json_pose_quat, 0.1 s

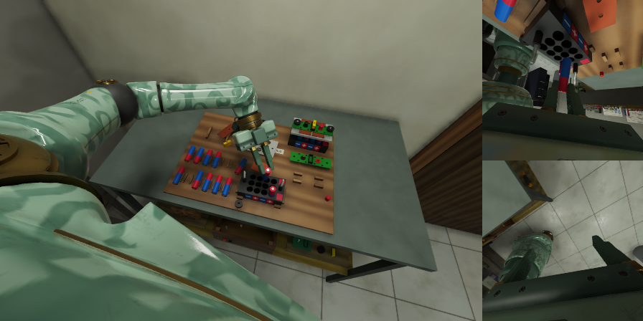R 356 -434 145, 0 0 -100, 0 -100 0, 110. L 420 146 129, -34 -62 -70, 84 -53 7, 17. Base. Head 32 55. Camera 119 39 607, 49 31 -82, 54 -84 0
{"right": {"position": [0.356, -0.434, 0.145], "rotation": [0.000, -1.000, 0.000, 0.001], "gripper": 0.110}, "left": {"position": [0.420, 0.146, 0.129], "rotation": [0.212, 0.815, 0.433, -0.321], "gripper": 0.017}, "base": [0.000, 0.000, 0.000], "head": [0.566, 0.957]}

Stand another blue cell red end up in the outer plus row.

{"left": {"position": [0.422, 0.125, 0.118], "rotation": [0.242, 0.766, 0.455, -0.385], "gripper": 0.000}}
